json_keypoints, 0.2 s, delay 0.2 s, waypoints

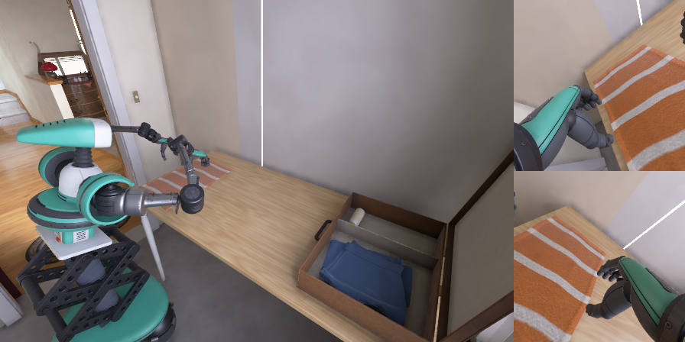R 588 -131 128, 1 5 -100, 100 2 1, 63, tips 15 9 125, 21 86 126, 4 87 125, -13 88 121, -28 90 109. L 587 109 127, 1 -6 -100, -100 3 -1, 66, tips 15 -7 125, 21 -88 126, 4 -88 125, -13 -89 121, -28 -91 109. Base. Camera -156 -1104 785, 69 52 -50, 60 -80 -1
{"right": {"points": [587.2, -136.8, 247.9, 546.8, -131.7, 127.7, 629.9, -130.2, 128.5], "thumb": [15.2, 8.8, 124.8], "index": [20.7, 86.5, 125.6], "middle": [4.1, 87.3, 125.4], "ring": [-12.6, 88.4, 121.5], "little": [-28.0, 90.3, 108.9]}, "left": {"points": [586.2, 115.8, 246.6, 544.4, 110.1, 126.4, 630.3, 107.4, 127.3], "thumb": [15.0, -6.7, 124.5], "index": [21.0, -87.5, 125.8], "middle": [4.1, -87.8, 125.3], "ring": [-12.9, -88.7, 121.4], "little": [-27.8, -91.0, 108.5]}, "base": [0.0, 0.0, 0.000]}

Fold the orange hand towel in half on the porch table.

{"right": {"points": [589.2, -144.4, 174.3, 548.1, -141.2, 54.0, 632.4, -135.3, 55.0], "thumb": [15.3, 8.1, 124.8], "index": [20.7, 86.0, 125.6], "middle": [4.1, 86.6, 125.4], "ring": [-12.6, 87.3, 121.5], "little": [-28.0, 89.6, 109.2]}, "left": {"points": [588.1, 114.9, 173.0, 548.5, 107.9, 52.7, 630.8, 107.2, 53.8], "thumb": [15.0, -8.8, 124.5], "index": [20.5, -85.9, 125.7], "middle": [4.1, -86.2, 125.3], "ring": [-12.9, -89.0, 121.4], "little": [-27.7, -89.7, 109.3]}, "base": [-0.1, 0.5, 0.000]}
